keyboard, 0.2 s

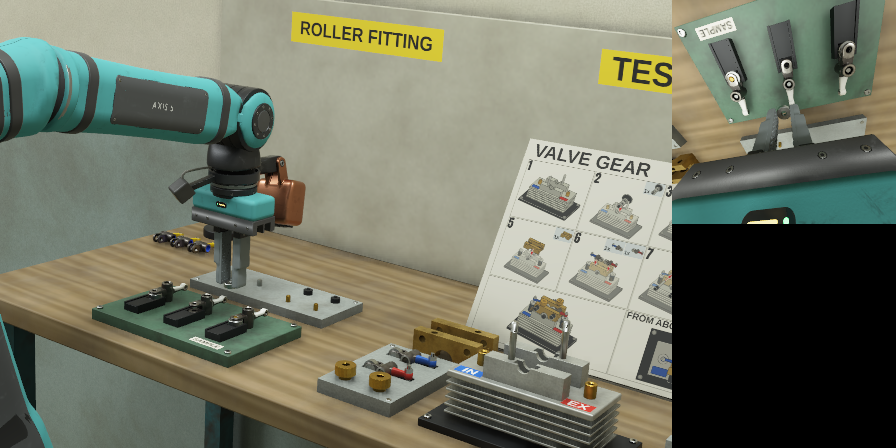R -117 485 1475, 0 100 0, -80 0 59, 18. Camera 551, 2 26 96, 100 -6 0

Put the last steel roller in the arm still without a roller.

> a30 f1 s28 x18
